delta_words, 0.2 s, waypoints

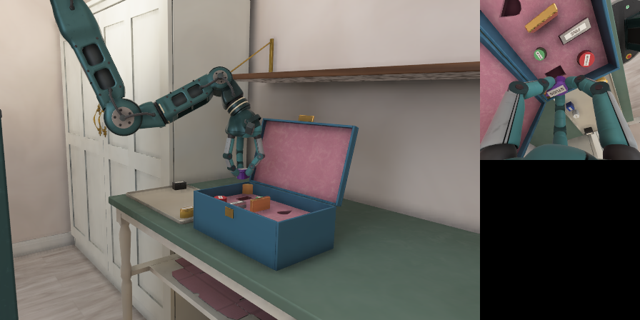R 9 194 980, -1 100 0, -94 -1 35, 21, tips 0 -19 152, 16 9 152, -16 9 153. Base. Camera 349, 0 17 99, 100 -2 0

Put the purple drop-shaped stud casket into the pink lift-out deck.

R right 37 near 37 tipaway 0 close 15t500509496i490494495m512494494 B500500500
